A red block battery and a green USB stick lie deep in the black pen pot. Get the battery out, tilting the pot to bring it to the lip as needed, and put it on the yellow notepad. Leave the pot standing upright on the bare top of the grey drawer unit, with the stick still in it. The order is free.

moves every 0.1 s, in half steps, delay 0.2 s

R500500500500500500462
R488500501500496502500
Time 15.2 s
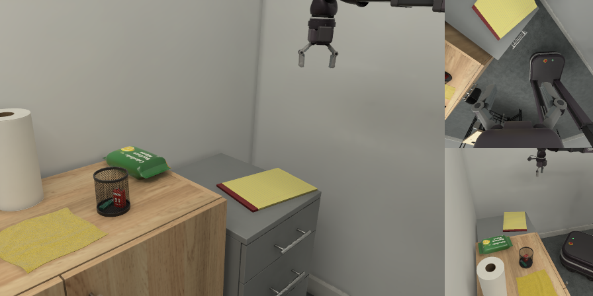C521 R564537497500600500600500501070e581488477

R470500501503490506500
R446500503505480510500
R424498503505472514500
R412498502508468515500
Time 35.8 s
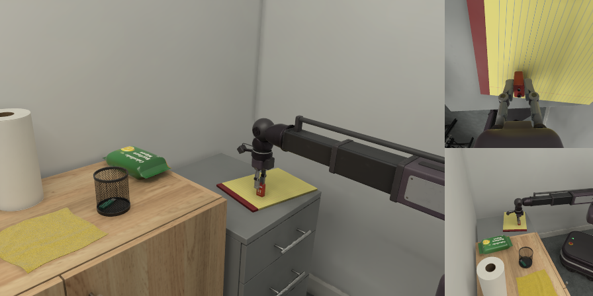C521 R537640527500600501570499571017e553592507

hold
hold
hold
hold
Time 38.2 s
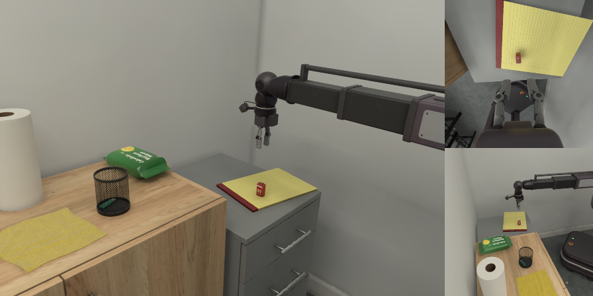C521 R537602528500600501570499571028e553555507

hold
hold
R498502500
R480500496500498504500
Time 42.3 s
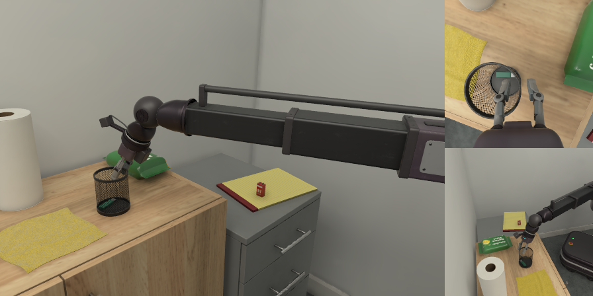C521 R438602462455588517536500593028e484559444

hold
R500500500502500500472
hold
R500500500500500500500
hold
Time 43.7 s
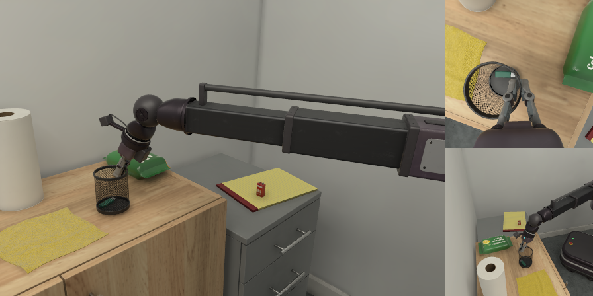C521 R438600462455588517536500593005e484557444

R500442500e506454497
R500442500e502456500
R500450500e498456500
R500464500e496462502
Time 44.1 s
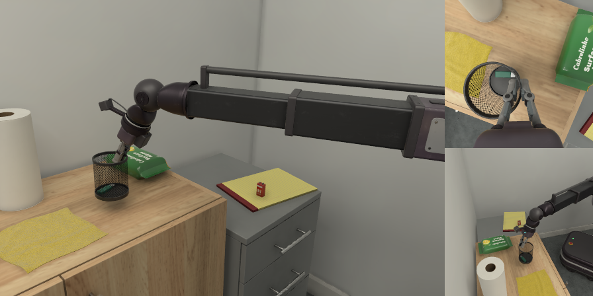C521 R438589462454587518536500593005e484545443

R500482500
hold
hold
hold
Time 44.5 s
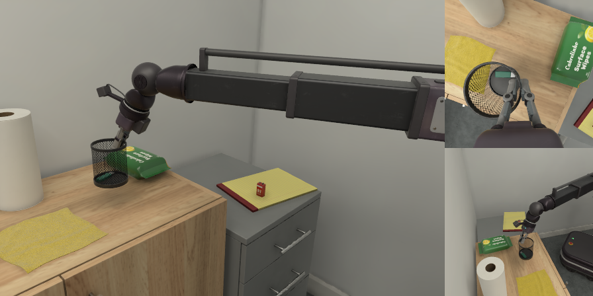C521 R438583462455588517536500593005e484540444

hold
R514500519500502500500
R528500538500506500500
R546500560498510500500
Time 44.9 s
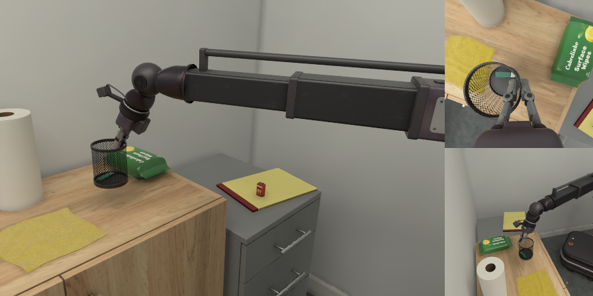C521 R439583463456588518536500593005e484540445

R559500575498512500500
R568500582500512500500
R570500582500512500500
R570500578500512500500
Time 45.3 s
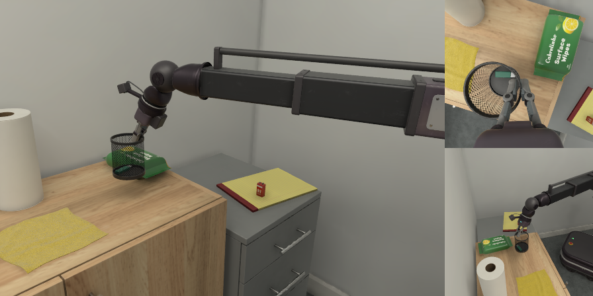C521 R451583478457588520543500590005e495540456

R572500575500512498500
R573500573500512498500
R575500573500514500500
R577500571500514500500
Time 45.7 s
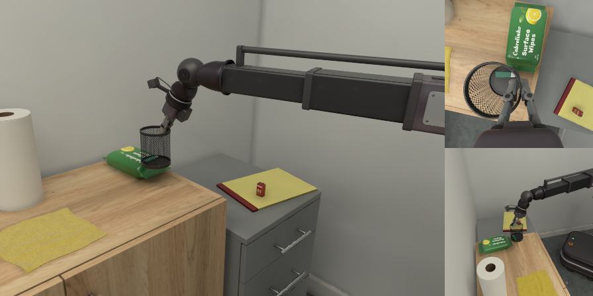C521 R466583495460588524551500586005e508540469

R577500569500512500500
R579500567502512500500
R581498565502514500500
R585498564500514502500
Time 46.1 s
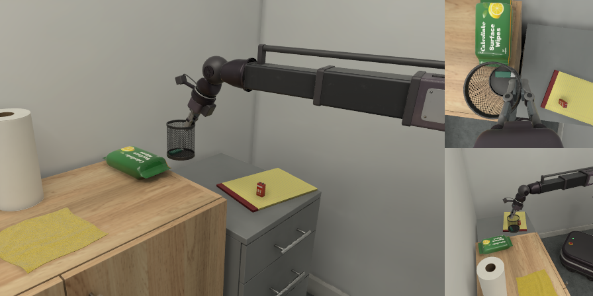C521 R481583508462588527558500582005e518540478

R582498560500512502500
R569500548500510500500
R547500532500508500500
R526500516
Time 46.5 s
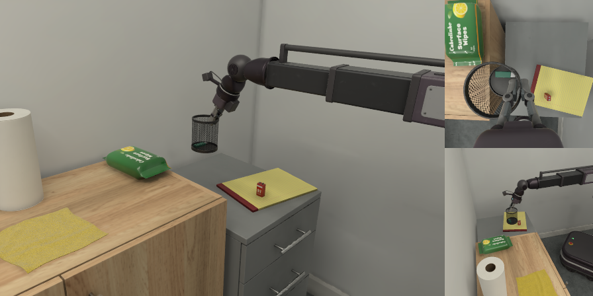C521 R498583521463588531565500576005e533540487

R509500505502502500500
hold
hold
hold
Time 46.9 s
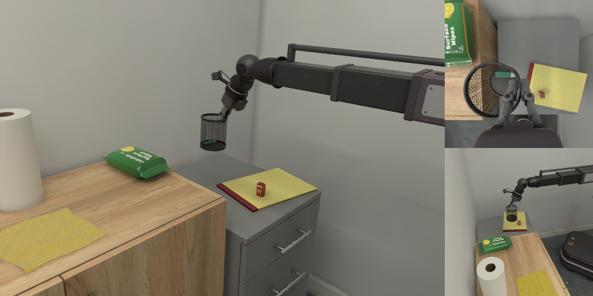C521 R503583524465588533568500574005e539540490

R500506500e500506500
R500516500e500516500
R500528500e500528500
R500538500e500538500
R500548500e498544502
